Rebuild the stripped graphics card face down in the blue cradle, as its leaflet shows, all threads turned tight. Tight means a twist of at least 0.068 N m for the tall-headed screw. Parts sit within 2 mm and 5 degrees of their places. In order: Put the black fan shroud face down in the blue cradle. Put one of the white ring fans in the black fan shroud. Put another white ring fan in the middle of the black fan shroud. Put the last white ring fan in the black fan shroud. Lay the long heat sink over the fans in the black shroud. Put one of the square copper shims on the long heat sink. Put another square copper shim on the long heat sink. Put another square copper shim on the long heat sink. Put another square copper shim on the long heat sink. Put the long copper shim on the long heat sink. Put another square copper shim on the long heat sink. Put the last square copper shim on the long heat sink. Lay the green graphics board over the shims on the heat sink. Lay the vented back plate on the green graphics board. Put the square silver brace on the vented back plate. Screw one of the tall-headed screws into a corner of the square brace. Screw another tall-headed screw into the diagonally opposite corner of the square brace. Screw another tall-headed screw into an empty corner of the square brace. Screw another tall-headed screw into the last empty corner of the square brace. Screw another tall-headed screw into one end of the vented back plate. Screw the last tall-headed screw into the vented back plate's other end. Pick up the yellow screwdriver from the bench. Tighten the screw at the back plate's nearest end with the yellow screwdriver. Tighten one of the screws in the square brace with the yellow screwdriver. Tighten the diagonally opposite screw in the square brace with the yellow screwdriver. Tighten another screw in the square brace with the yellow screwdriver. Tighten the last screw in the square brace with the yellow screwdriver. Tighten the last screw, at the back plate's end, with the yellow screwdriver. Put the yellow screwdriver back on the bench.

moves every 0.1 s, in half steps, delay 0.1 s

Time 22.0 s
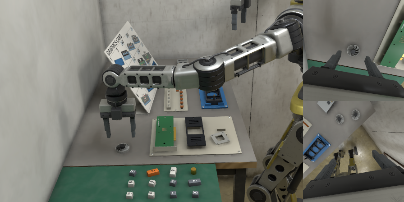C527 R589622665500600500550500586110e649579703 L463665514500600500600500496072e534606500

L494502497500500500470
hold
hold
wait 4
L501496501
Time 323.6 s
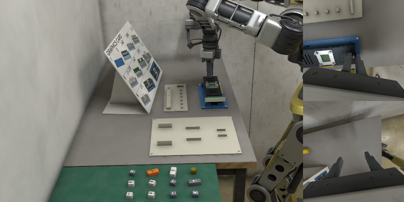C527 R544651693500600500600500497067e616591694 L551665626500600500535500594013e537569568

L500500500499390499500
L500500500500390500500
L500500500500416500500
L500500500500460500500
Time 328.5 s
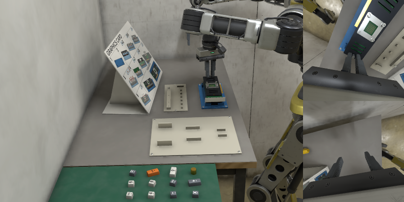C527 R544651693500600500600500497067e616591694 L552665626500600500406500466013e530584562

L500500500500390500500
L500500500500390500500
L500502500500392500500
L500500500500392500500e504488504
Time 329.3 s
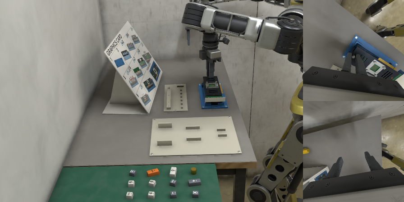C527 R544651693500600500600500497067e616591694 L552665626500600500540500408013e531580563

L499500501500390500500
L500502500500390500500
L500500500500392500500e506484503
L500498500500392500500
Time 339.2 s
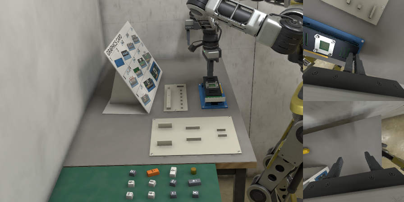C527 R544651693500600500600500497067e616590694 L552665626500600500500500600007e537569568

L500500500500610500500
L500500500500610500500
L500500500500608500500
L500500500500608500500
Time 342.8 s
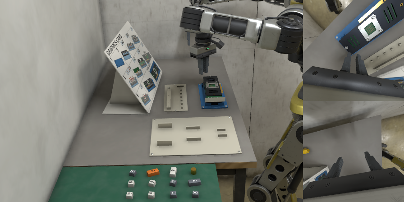C527 R544651693500600500600500497067e616590694 L544660625501600500420500441015e529582558

L451500495500396500500e499492490
L451500495500396500500e500490494
L451500495500396500500
L449500496500396500500
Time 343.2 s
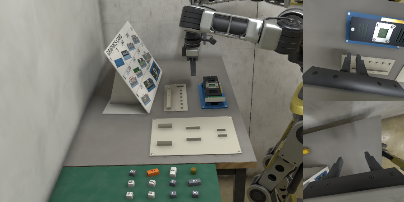C527 R544651693500600500600500497067e616591694 L532660623500600500495500400015e529581556

L451500495500398500500
L451500495500398500500
L451500495500396500500e501494501
L451500495499396501500
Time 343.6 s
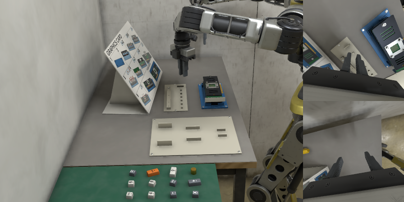C527 R544651693500600500600500497067e616591694 L521660622501600500567500426015e528581555

L451498495499398501500
L452500493500398500500
L453504495501404501500
L463520496501426501500
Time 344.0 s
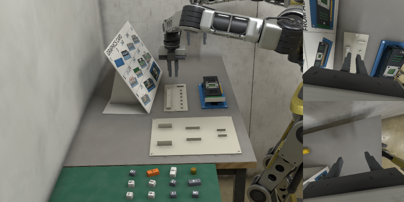C527 R544651693500600500600500497067e616591694 L511660621500600500599500485015e528581556

L476538498500450500500
L489552500500474500500
L497554500
L500542500
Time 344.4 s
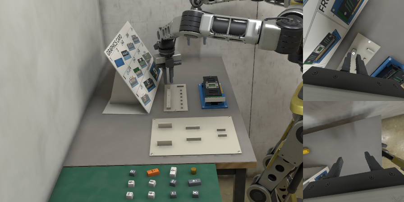C527 R544651693500600500600500497067e616591694 L506669621500600500596500526015e528585558

L500528500500500500500
L500514500
hold
hold
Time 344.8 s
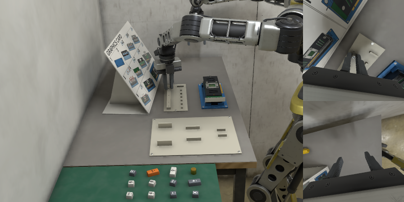C527 R544651693500600500600500497067e616591694 L506674621500600500596500527015e528590559

hold
hold
L500500500500500500484
hold
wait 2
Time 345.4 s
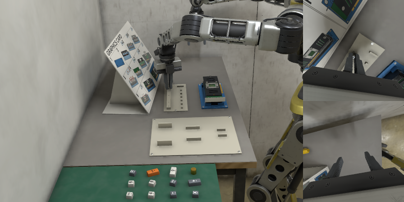C527 R544651693500600500600500497067e616590694 L506674621500600500596500527007e528589559

L500492500
L500478500
L500454500e502466496
L500430500
L516428488500480500500
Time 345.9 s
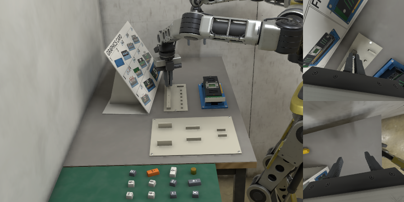C527 R544651693500600500600500497067e616591694 L506669621500600500596500527007e529586558

L540452464500444500500
L559476446500416500500
L569492437499404499500
L574500435499402499500e510448455
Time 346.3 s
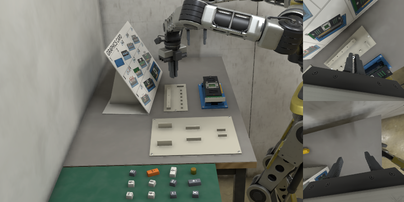C527 R544651693500600500600500497067e616591694 L511658616499600500585500552007e529574549

L574502435499400499500e514448462
L572500437499398499500e516450465
L572500437501398499500e521450469
L572502437500400500500
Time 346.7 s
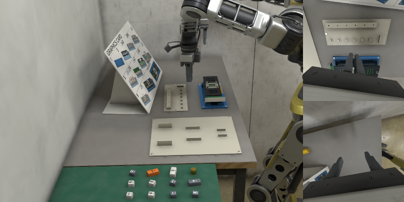C527 R544651693500600500600500497067e616590694 L529658600500600500518500598007e531562540

L572500437499400499500
L566504442499408499500e519468482
L556510452499422499500e501498472
L539516466500446497500e487522471
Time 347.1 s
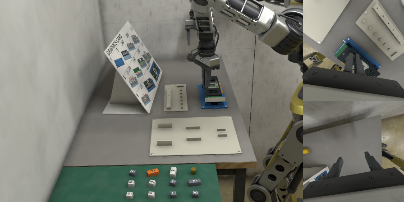C527 R544651693500600500600500497067e616591694 L545658587499600500448500585007e536553536

L519520485501474499500e483528485
L504516496500492500500e489520497
L500508500e496510501
Le499502501
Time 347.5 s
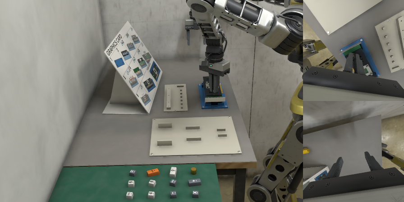C527 R544651693500600500600500497067e616590694 L550662582500600500428500570007e534557532

hold
hold
hold
hold
hold
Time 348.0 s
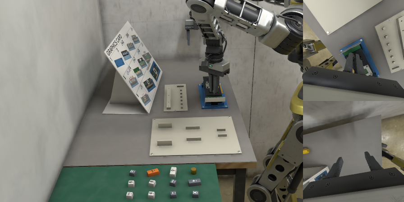C527 R544651693500600500600500497067e616590694 L550662582500600500428500570007e534557532

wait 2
L501504499e497508497
L503508497e493516496
L501510499e490520496
L500510500e490520496
L500510500e492520494
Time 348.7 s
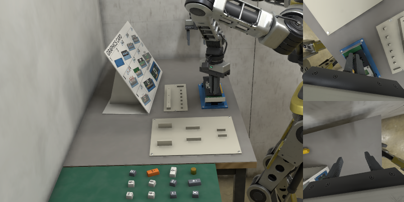C527 R544650693500600500600500497067e616590694 L550663582500600500428500570007e532560531

L500510500e493520496
L500512500e494516500
hold
hold
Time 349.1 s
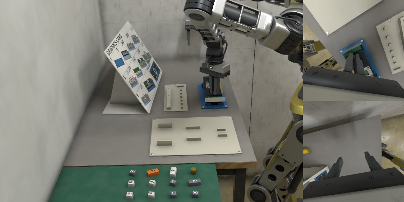C527 R544651693500600500600500497067e616590694 L550663582500600500428500570007e531563530

L500506500e497512500
L500504500e495514491
L499502501e495518491
L497502500e495516489
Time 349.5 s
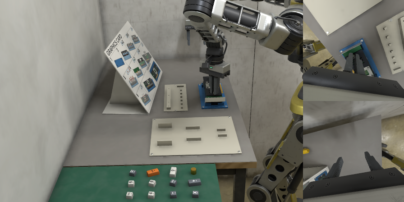C527 R544651693500600500600500497067e616591694 L550663582500600500428500570007e531564529

Le495516489
L499502499
L500502497e496514490
L503502497e495516489
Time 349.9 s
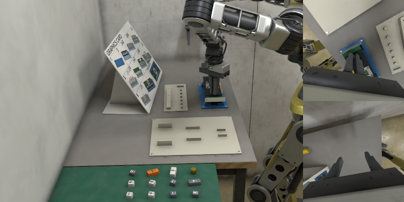C527 R544651693500600500600500497067e616590694 L550664582500600500428500570007e530567526

L504502499e494516494
Le496516498
L503502503e494518494
L500500503e496516493
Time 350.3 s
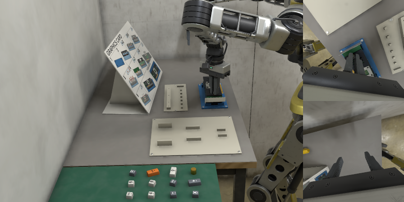C527 R544651693500600500600500497067e616590694 L550664582500600500428500570007e529570525

Le497512494
L497500503
L496500501e497514491
L496500498e498520486
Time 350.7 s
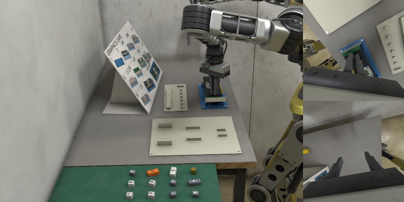C527 R544650693500600500600500497067e616590694 L550664582500600500428500570007e528573524

L499504499e497520491
L501508499e497516497
L501506499e499510501
Le499504496
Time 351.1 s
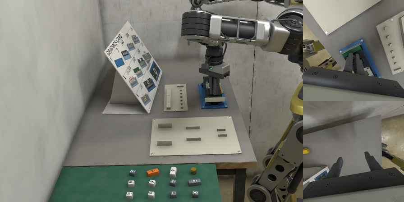C527 R544651693500600500600500497067e616591694 L550665582500600500428500570007e527577522

hold
hold
hold
L501502499500546500500
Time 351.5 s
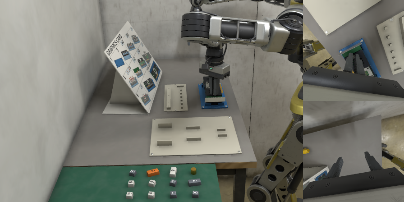C527 R544651693500600500600500497067e616590694 L550665582500600500428500570007e527577521

L500502500500592500500
L500502500499608501500e500494506
L500502500499608501500
L501502499500610500500e501492504
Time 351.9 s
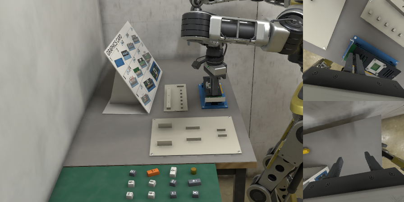C527 R544651693500600500600500497067e616591694 L550665582500600500474500597007e527577522

L501502499500610500500
L500502497499610501500e497516494
L499502499499610501500
L499502499500610500500
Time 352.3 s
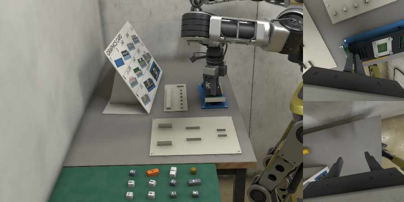C527 R544651693500600500600500497067e616590694 L550665582499600500554500584007e527577522

L499502499500610500500
L499502499499610501500e501494507
L499502499499608501500
L499502499499608501500
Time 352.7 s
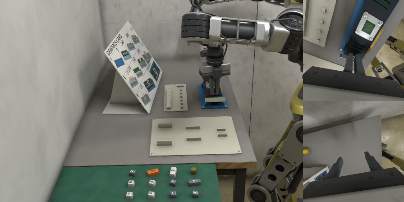C527 R544651693500600500600500497067e616590694 L550665582500600500600500507007e527578521

L499502499500610500500e503494506
L499502499500610500500
L499502499499610501500
L499502499499610501500
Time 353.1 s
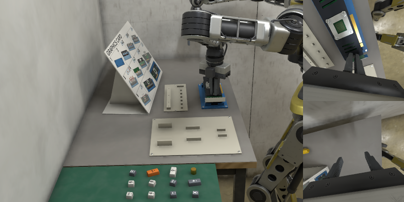C527 R544651693500600500600500497067e616591694 L550665582500600501573500432007e527577522

L499502499499610501500e497514494
L499502499500608500500
L499502499500608500500
L497502500499610501500e500494506
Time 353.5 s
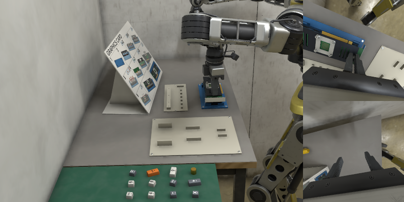C527 R544651693500600500600500497067e616591694 L550665582500600501499501400007e527578521

L497502500499610501500
L497502500500610500500
L497502500500610500500e500494500
L497502500501610501500
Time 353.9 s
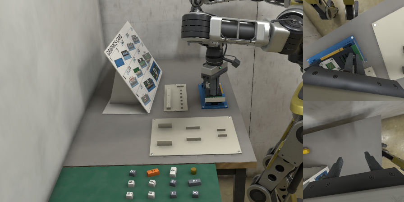C527 R544651693500600500600500497067e616591694 L550665582501600500433501426007e527578521

L499502501500602503500
L499502501499562501500
L500502500500522500500
hold
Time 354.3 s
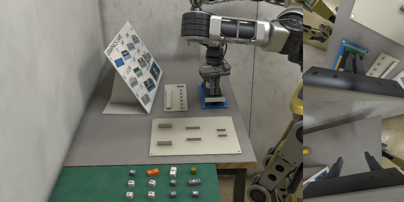C527 R544651693500600500600500497067e616591694 L550665582500600500401500485007e527577522

hold
L499502501500500500510
L500502503500492500506e500494506
L500502503500452500500e500496506
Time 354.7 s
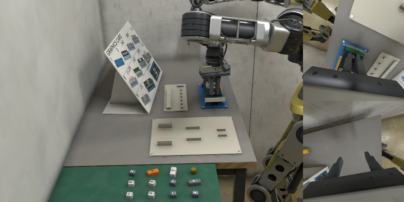C527 R544651693500600500600500497067e616591694 L550665582500600500401500486017e527577522

L500500503500412500500
L501500501500394500500
L500500500500390500500e499502496
L500500500501390499500
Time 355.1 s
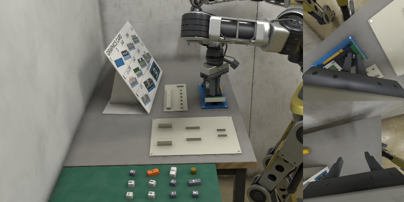C527 R544651693500600500600500497067e616591694 L550665582500600500429500430013e527578522

L500500500500392500500
L500500500500392500500e499502499
L499500501501390501500
L500500500500390500500
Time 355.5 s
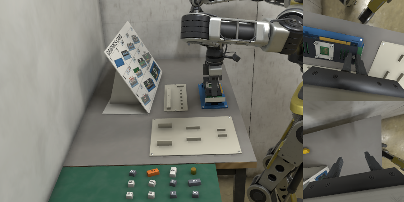C527 R544650693500600500600500497067e616590694 L550665582500600500503500400013e527578522

L501500499501390499500e501504499
L500500500500390500500
L500500500500392500500
L500500500500392500500
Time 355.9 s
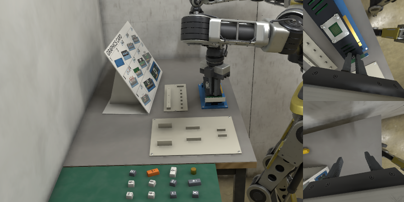C527 R544651693500600500600500497067e616591694 L550665582500600500576500435013e527579521

L500500500500390500500e499504496
L500500500500390500500
L500500500500390500500
L500500500500392500500e499502496
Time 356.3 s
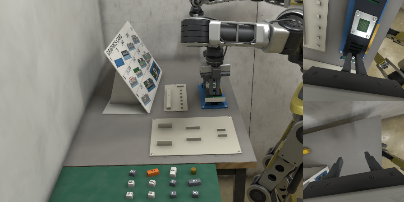C527 R544651693500600500600500497067e616591694 L550665582500600500599500512013e527581521

L500500500501392501500
L500500500501390501500
L500500500500390500500e499504496
L500500500500390500500
